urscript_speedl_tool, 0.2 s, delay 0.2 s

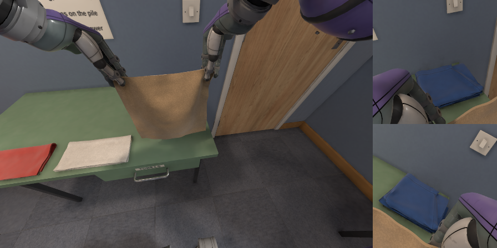R 51 153 308, -13 99 -7, -15 5 99, 0, tips 15 38 126, 19 51 126, 4 49 126, -12 47 122. L -155 148 275, 42 91 2, 16 -5 -99, 0, tips 15 -37 126, 21 -52 126, 5 -51 127, -13 -47 122. Base. Head -9 49. Camera 1246, 0 75 66, 100 0 0

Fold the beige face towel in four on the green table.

speedl(in_tool([-0.012, -0.062, 0.069, 0.06, 0.02, 0.01]), a=5) # right
rq_move(255) # right
set_thumb([0.000, 0.000, 0.000]) # right
set_index([0.000, 0.000, 0.000]) # right
set_middle([0.000, 0.000, 0.000]) # right
set_ring([0.000, 0.000, 0.000]) # right
speedl(in_tool([-0.034, 0.068, 0.057, -0.05, -0.01, -0.03]), a=5) # left
rq_move(255) # left
set_thumb([0.000, 0.000, 0.000]) # left
set_index([0.000, 0.000, 0.000]) # left
set_middle([0.000, 0.000, 0.000]) # left
set_ring([0.000, 0.000, 0.000]) # left
set_base([0.000, 0.000, 0.00])
set_head([0.00, 0.00])
